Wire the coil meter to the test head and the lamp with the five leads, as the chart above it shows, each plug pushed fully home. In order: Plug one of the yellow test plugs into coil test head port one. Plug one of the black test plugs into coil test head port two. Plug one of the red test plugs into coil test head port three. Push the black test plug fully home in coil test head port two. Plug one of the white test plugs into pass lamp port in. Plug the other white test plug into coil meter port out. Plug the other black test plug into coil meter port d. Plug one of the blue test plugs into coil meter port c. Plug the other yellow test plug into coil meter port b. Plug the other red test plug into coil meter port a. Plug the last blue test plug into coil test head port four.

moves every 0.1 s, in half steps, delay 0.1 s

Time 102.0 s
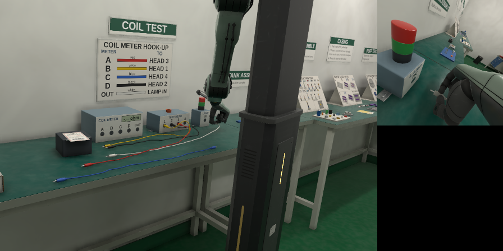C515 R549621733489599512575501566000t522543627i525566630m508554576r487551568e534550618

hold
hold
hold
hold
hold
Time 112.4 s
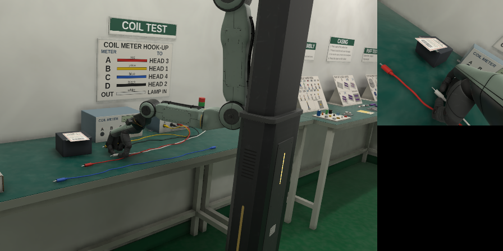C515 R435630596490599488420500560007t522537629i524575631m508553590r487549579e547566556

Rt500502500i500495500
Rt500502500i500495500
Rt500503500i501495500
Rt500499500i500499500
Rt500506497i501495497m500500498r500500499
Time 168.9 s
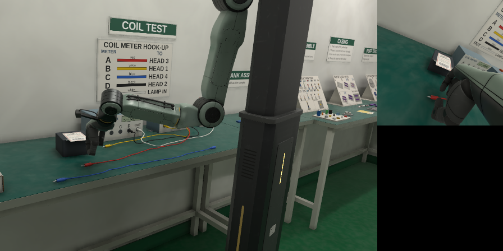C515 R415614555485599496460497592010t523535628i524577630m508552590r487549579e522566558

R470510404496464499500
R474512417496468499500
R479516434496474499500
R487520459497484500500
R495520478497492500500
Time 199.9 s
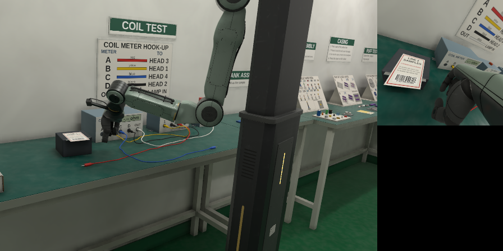C515 R422614593488599495479502598010t522535629i523577631m508552589r487549579e525567562

R494502447500464503500
R496502448500464503500
R496504448499466504500
R498506452499466504500
R498512458499470502500
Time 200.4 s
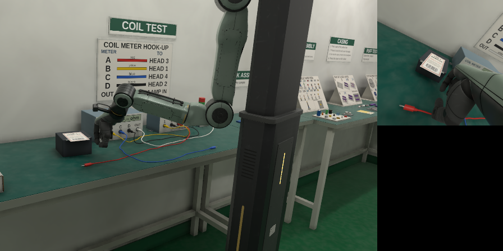C515 R421614578488599492447500585010t522535629i523577631m508552589r487549579e533567562

R498520468499478502500
R498524480499486502500
R500522490
R500516497
R500510500
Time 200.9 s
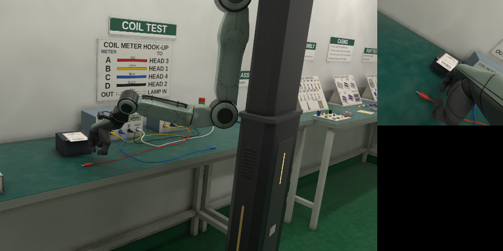C515 R420619570489599490433500574010t522535629i523577631m508552589r487549579e536567562

R500504500
hold
hold
R486510486
R473520473
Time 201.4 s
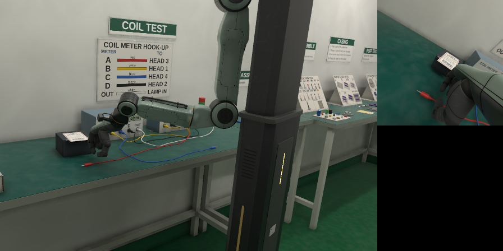C515 R420621569489599489433500574010t522535629i523577631m508552589r487549579e536567562

R473530473
R481538482
R492532491
R500520497
R500510500
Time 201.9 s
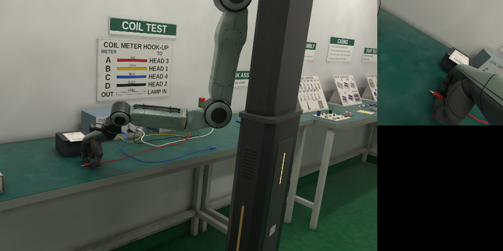C515 R415629564489599490433500574010t522535629i523577631m508552589r487549579e530567561

hold
R500500500
Rt500502500i500498500
Rt500505500i501495500
Ri501495500
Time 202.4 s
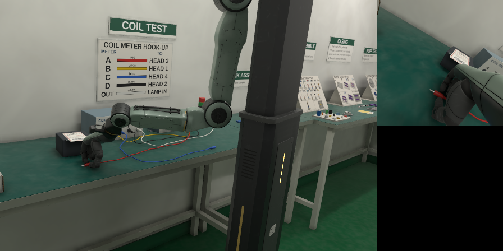C515 R415630564488599489433500574008t522537629i524576631m508552589r487549579e530567561

Ri501495500
Ri500495500
Rt500501500i500495500
Rt500503500i501495500
Rt500502499i501497498
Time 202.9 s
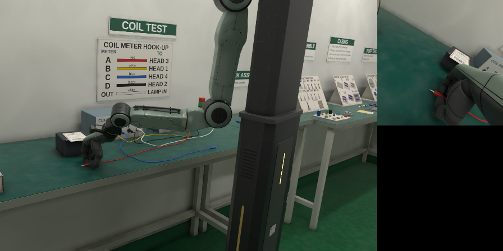C515 R415630564488599489433500574001t522540629i524568631m508552589r487549579e530567561

Rt501508496i502492495m500500498r500500497
Rt502514492i503487491m500500496
Rt502516491i502486491r500500496
Rt502517492i499485492m500500496r500500497
Ri496487493m500500496r500500497
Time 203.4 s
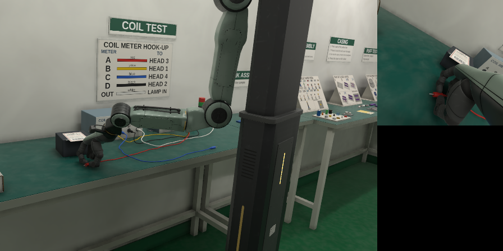C515 R415630564489599489433500574000t521543627i531565629m508552585r487549575e530567561

Rt505516492m500500496r500500497
Ri503485491m500500496r500501497
Rm500500496r500501497
hold
Rm500501497r500501497
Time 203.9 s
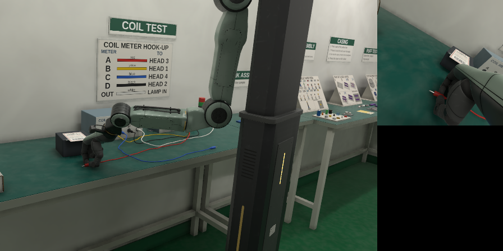C515 R415630564489599489433500574000t522543628i525566631m508553578r487550571e530567561

R500498500
R500494500
R500492500r500501499
R500488500
R500482500
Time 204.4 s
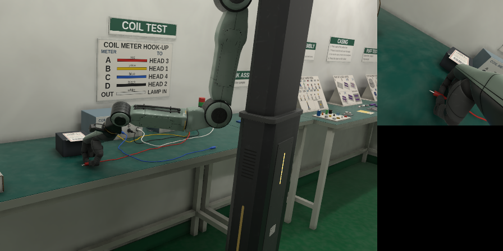C515 R415629564488599489433500574000t522543628i525566631m508554576r487551568e530567561

R500478500
R500476500
R500476500
R500478500
R500486500
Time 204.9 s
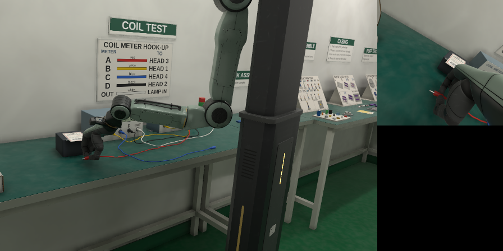C515 R415622564488599489433500574000t522543628i525566631m508554576r487551568e531567561

hold
hold
hold
R502476510502502501500
R507452523502506501500
R512440546503514503500
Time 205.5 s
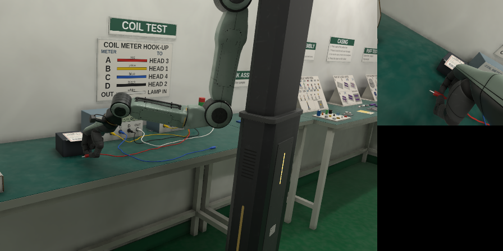C515 R415619565488599490433499574000t522543628i525566631m508554576r487551568e531567561

R515442564505524504500
R517456565505532504500
R515474561506536502500
R512490556506538502500
R511498550504538501500
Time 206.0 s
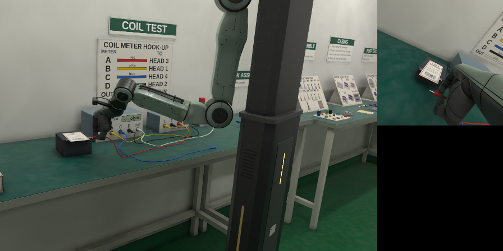C515 R419606580483599496452495588000t522543628i525566631m508554576r487551568e531567561

R510500544504538501500
R510500542506538499500
R510500539506538499500
R508502538506538499500
R507500536506538499500
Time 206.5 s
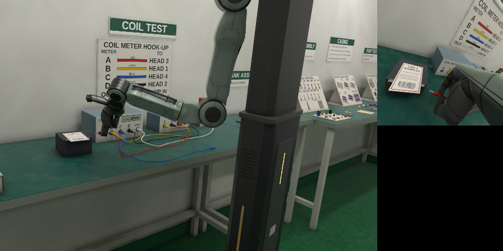C515 R422606593482598506487491599000t522543628i525566631m508554576r487551568e525567561

R508500535503538500500
R508500532503538500500
R508502532504538498500
R508504532504538498500
R506506531503538497500
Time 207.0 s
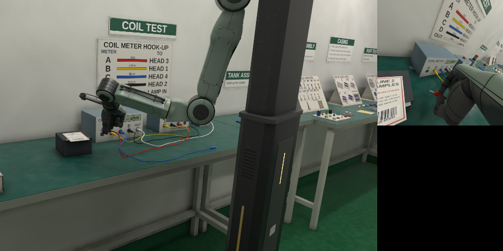C515 R424606603486598515523488597000t522543628i525566631m508554576r487551568e514565562

R506510528503538497500
R506512528504536498500
R506514528503536500500
R506518528501538498500
R505522529503538497500
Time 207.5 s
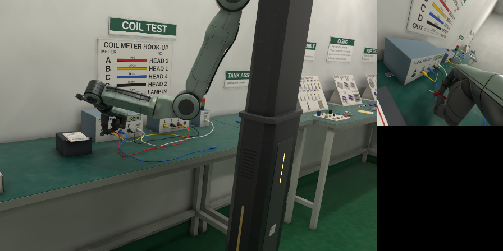C515 R426609611494597522555485582000t522543628i525566631m508554576r487551568e502562564

R501524527503534497500
R499530527501530498500
R496534525500522500500
R495530519498512499500
R493522512498506499500t505516492
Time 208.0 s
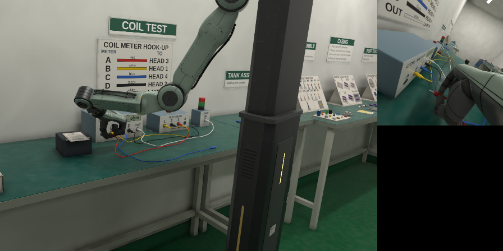C515 R427617619503597524577483562000t522543628i525566631m508554576r487551568e488556569

R495514506500502500500
R497508503
R499504502
hold
hold
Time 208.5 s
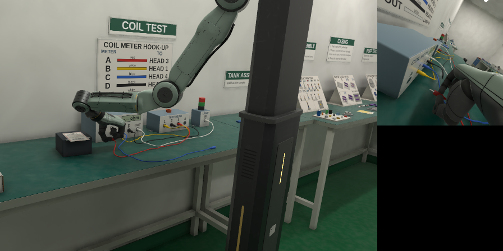C515 R425621621504597523578483560000t524543628i525566631m508554576r487551568e485554570

hold
R490500512500496500500
R478500524498492499500
R473500530497490497500
R477500528497492497500
R482498522498494499500
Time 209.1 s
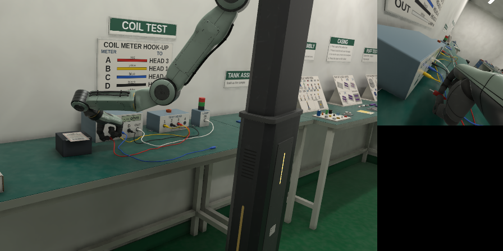C515 R422621625504597522575483564000t524543628i525566631m508554576r487551568e481552572

R489498514500496500500
R494498508
R496498505500498500500
hold
hold
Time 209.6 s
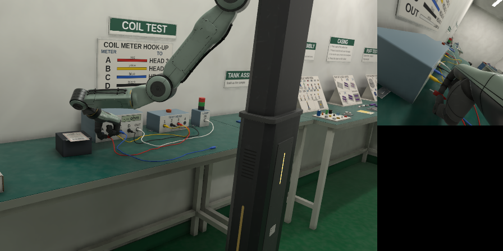C515 R419621629504598522573482566000t524543628i525566631m508554576r487551568e478550574

hold
R493500505
R487500513
R487500516
R491500511
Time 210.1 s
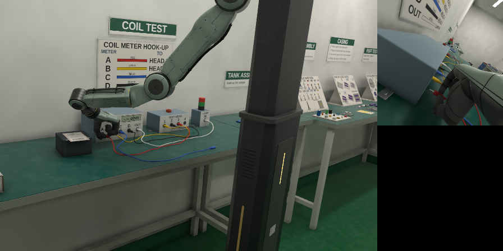C515 R417621631504598522572482567000t524543628i525566631m508554576r487551568e476548575

R494498508
R495498506
R493498505
R493500505
R492500507
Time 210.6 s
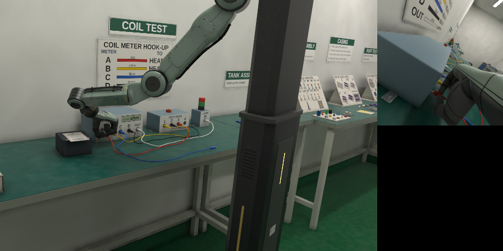C515 R415621633504598522573482567000t524543628i525566631m508554576r487551568e474546577

R492500507
R492500507
R491498508
R491498508
R489498507
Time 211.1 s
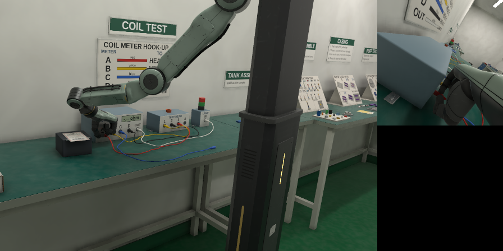C515 R414621634504598522573482566000t523543628i525566631m508554576r487551568e472544577

R488498508
R487498510
R485498509
R482498509
R484496510
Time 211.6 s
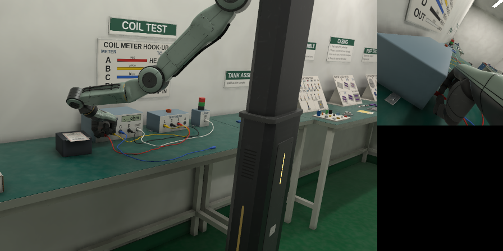C515 R414621634504598522573482566000t523543628i525566631m508554576r487551568e470543578

R486496512t502515492i504484490
R486496514
R486498514
R487500513
R486500512
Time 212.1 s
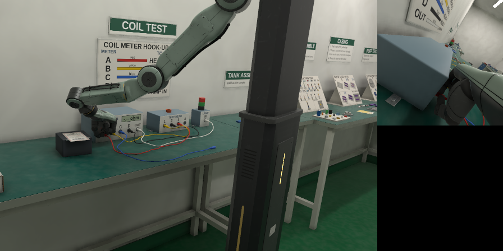C515 R413621635504597522573482566000t520544628i525566631m508554576r487551568e470543578

R487500507
R485500506
R487498507
hold
R493498502
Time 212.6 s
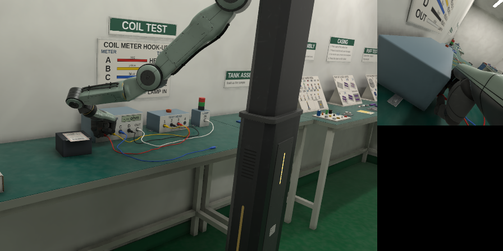C515 R413621636504598522573482566000t521544628i525566631m508554576r487551568e468541579

R498498499
R504498495
R505500494
R505500494
hold
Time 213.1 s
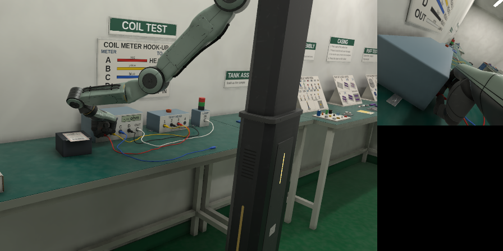C515 R413621635503598522573483566000t522543628i525566631m508554576r487551568e471544578

hold
R499500502
R496500505t501512494i503488493
Rt501504498i501496498
R497500500t501499500i499500500
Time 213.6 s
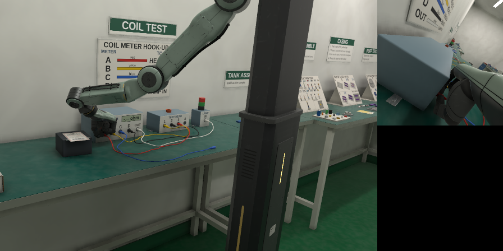C515 R413621635504598522573482566000t522543628i528566631m508554576r487551568e470543579

Ri497500500
R501498498t500499500i499500500
R513482493t500499500i499501499
R526466487499500502500i500500499
R546468488t500496499i499504499
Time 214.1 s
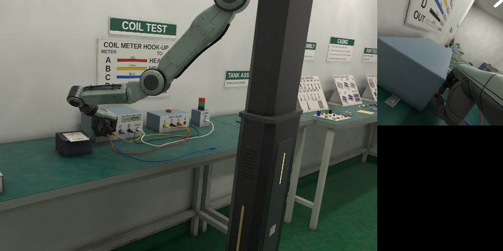C515 R415618634503598521573483567001t522541628i524568631m508554576r487551568e472545578

R562478493499500502500t500493501i499509500m500499506r500498505
R569486497t500490501i498511500m500498509r500497508
R585490499499502502500t500492500i499510500m500498509r500497508
R602494500499506502500t500496500m500500507r500499506
R611498502497508503500r500500504
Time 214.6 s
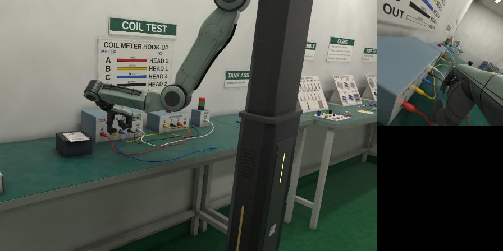C515 R433613633501598520573486566016t522530628i523581630m508551586r487548576e493558574

R613502504497508503500
R611504505499510502500m499501501
R611504505499514502500r500500501
R610502504499516502500m500500501
R610502504499518502500
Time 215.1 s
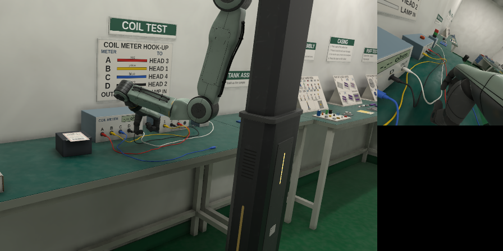C515 R464613634499598517580491559018t522530629i523582630m508553589r487548579e518566568

R610502504499522502500
R610504504499524502500
R608504503499526502500
R608502503500530503500
R607502504500532503500
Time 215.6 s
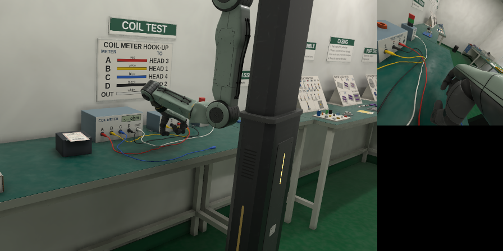C515 R494614635499599515591495541018t522530629i523582630m508552590r487548580e536567560

R607504504500534503500
R603504503502536501500
R598506502500538500500
R590508503500538500500
R583510502500536500500
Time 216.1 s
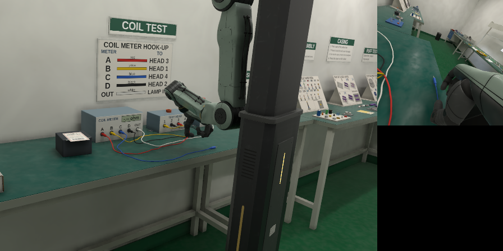C515 R522615636500599515600499509018t522530629i523582630m508552590r487548580e542566551

R570512502500532500500
R554516503501526498500
R533518504501516498500
R517520501501510498500
R507516501
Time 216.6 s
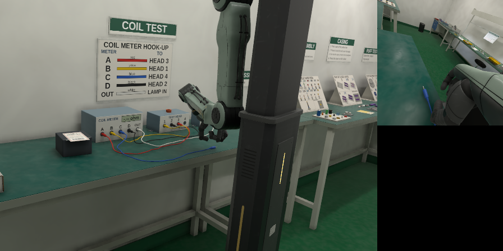C515 R537619636502599515599501486018t522530629i523582630m508552590r487548580e539566549

R502510501
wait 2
R500500500
hold
R500502503
R503508518
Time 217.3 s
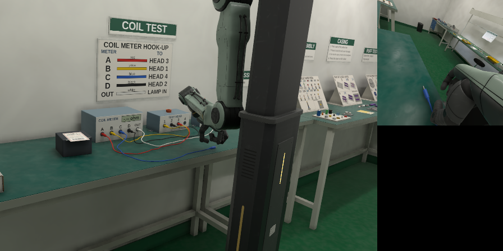C515 R537621636503599515599500485018t522530629i523582630m508552590r487548580e539566549

R507518536
R507530536
R504536527
R502532514
R502522504
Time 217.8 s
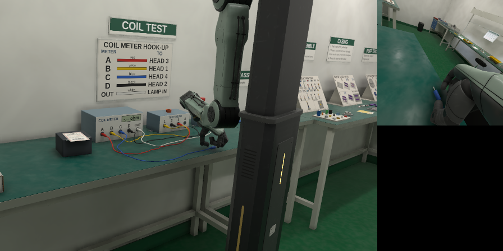C515 R539628644503599515599500485018t522530629i523582630m508552590r487548580e536567555

R501512498
hold
hold
Rt500501500i500499500
Rt500505500i500495500
hold
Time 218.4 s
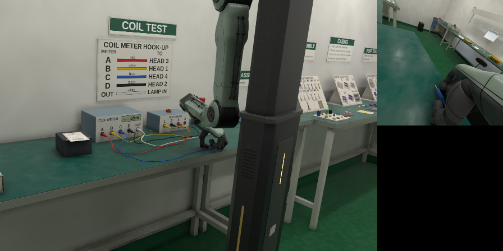C515 R539630644502599515599500485017t522531629i523582630m508552590r487548580e536567556

Ri501495500
Ri501495500
Rt500502500i501495500
Rt500502500i500495500
Rt500503500i500495500
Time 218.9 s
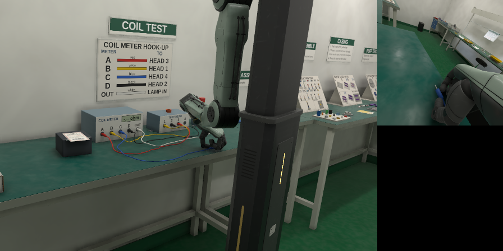C515 R539630644503599515599500485008t522536628i524573630m508552590r487548580e536567556

Rt500504500i500495500
Rt500501499i500498499
Rt501507497i502493496m500500497r500501497
Rt502513493i503488492m500499496r500500496
Rt502515493i503487492m500500496
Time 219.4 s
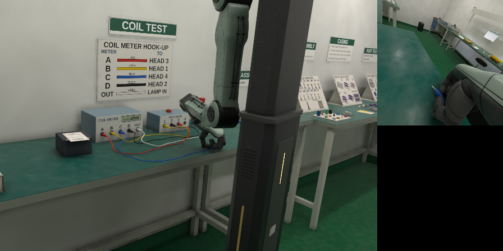C515 R539630644503599515599500485000t523540627i525567629m508552588r487549578e536567556

Rt501514494i501488494m500500496r500500497
Rt501514495i500487494m500500496r500500497
Rt502514494i502486493m500500496r500500497
Rm500500496r500501497
Rt503515492m500500496r500501497
